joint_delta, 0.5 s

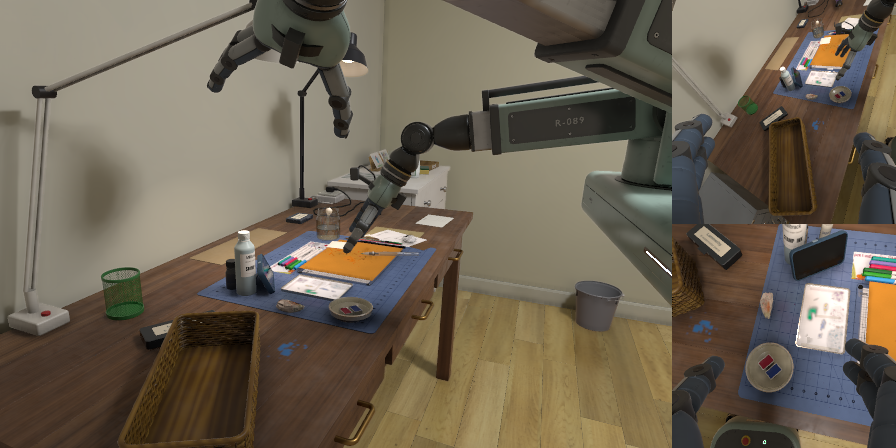R joints 1 81 15 5 -51 82, 602 -160 167, 50 7 -86, 10 -100 -2, 113, tips 0 -65 146, 12 64 147, -12 64 147. L joints 29 108 90 53 -95 -11, 588 251 454, 47 -65 -60, -88 -28 -38, 126, tips 0 75 145, 12 -74 147, -12 -74 147. Torso joints 687. Camera 377 754 462, 27 -92 -27, -96 -28 1

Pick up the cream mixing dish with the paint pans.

R458379532470586535501t500500500i500500500m500500500
